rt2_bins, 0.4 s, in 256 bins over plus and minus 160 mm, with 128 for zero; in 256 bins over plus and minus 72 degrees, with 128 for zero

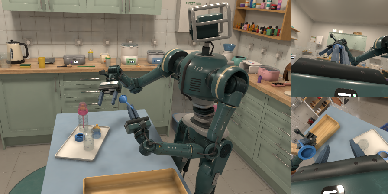R 515 -152 264, 50 64 -58, 67 -71 -22, 64. L 453 -8 282, 0 -80 60, -100 0 0, 7. Base. Camera 990 1018 774, -48 -80 -35, -86 50 4

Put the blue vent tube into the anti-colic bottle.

0 102 135 160 140 113 150 106 128 128 128 128 128 128 255 128 128 128
